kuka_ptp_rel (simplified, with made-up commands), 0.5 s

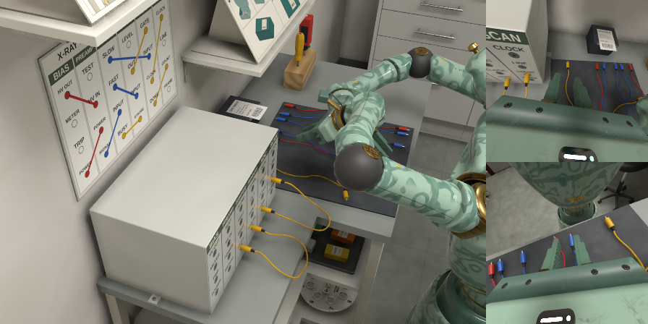R joints 109 14 -100 82 -86 129 20, 402 -45 907, -77 -3 -64, -4 100 0, 26. L joints 144 39 -113 126 -142 87 -112, 573 154 1028, 77 3 -64, 3 -100 -1, 26. Torso joints 192. Base. Camera 80 1189 1891, 42 -64 -65, -83 -55 0

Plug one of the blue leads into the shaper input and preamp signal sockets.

R: PTP_REL {A1 -3.60, A2 0.42, A3 0.61, A4 3.01, A5 -0.22, A6 -4.63, A7 4.54}
